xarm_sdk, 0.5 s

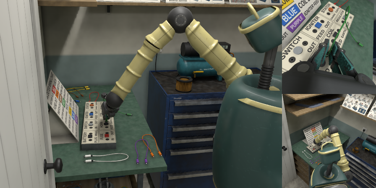R 815 -86 82, 53 -48 -70, -67 -74 0, 11. Base. Camera 31 1132 813, 39 -84 -38, -90 -44 4
arm.set_servo_cartesian([814.8, -86.0, 82.5, 179.9, -45.3, -42.0])
arm.set_gripper_position(81)
base.move(0.0, 0.0, 0.0)

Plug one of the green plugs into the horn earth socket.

arm.set_servo_cartesian([816.5, -87.3, 74.4, 179.9, -44.4, -41.9])
arm.set_gripper_position(12)
base.move(0.1, 0.0, 0.0)
